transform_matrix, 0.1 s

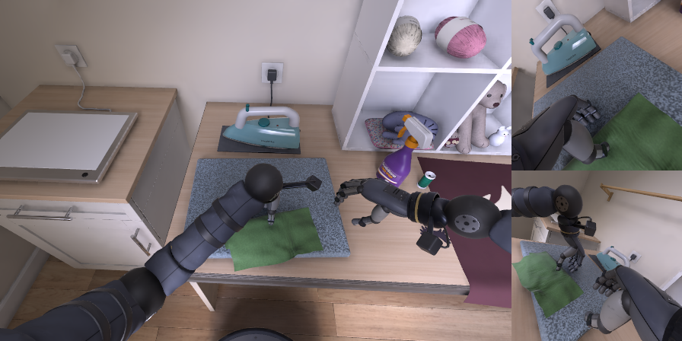R 424 -220 865, 13 37 -92, 74 58 34, 43, tips 14 18 124, 21 76 125, 4 76 125, -13 77 122, -27 79 110. L 467 -40 786, -22 -6 -97, -97 -2 22, 47, tips 15 -16 124, 21 -79 126, 4 -78 125, -13 -79 122, -27 -81 109. Base. Head 0 50. Camera 127 0 1369, 64 0 -77, 0 -100 0
right matrix: -0.658 0.741 0.134 0.424 0.728 0.579 0.368 -0.220 0.196 0.339 -0.920 0.865; gripper: 0.043; thumb: 0.014 0.018 0.124; index: 0.021 0.076 0.125; middle: 0.004 0.076 0.125; ring: -0.013 0.077 0.122; little: -0.027 0.079 0.110
left matrix: 0.031 -0.974 -0.223 0.467 -0.998 -0.019 -0.057 -0.040 0.052 0.224 -0.973 0.786; gripper: 0.047; thumb: 0.015 -0.016 0.124; index: 0.021 -0.079 0.126; middle: 0.004 -0.078 0.125; ring: -0.013 -0.079 0.122; little: -0.027 -0.081 0.109
base: 0.000 0.000 0.000
head: 0.000 0.874

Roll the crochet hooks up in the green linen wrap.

right matrix: -0.657 0.742 0.133 0.424 0.727 0.579 0.368 -0.220 0.196 0.339 -0.920 0.864; thumb: 0.015 0.018 0.124; index: 0.021 0.075 0.125; little: -0.027 0.078 0.110
left matrix: 0.032 -0.975 -0.220 0.467 -0.998 -0.019 -0.058 -0.040 0.053 0.222 -0.974 0.785; gripper: 0.045; thumb: 0.015 -0.019 0.124; index: 0.021 -0.078 0.126; middle: 0.004 -0.079 0.125
head: 0.000 0.872
